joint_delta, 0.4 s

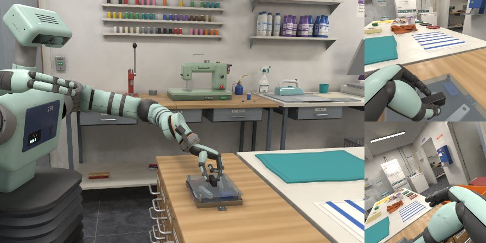R joints -10 71 75 144 -110 73 -99, 351 -309 330, 54 78 -30, 84 -54 10, 81, tips 13 -10 103, 18 89 104, 3 90 105. L joints 83 36 -65 86 55 -65 130, 655 -28 50, 21 -64 -74, -94 -33 2, 11, tips 13 -21 105, 13 -52 105, 5 -37 60. Torso joints 190. Base. Camera 687 -917 411, -14 97 -22, 99 14 2

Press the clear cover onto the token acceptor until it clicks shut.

R500500500501500500501500 L535581521599584437522517t500512500i499482501m500500502 B500500500
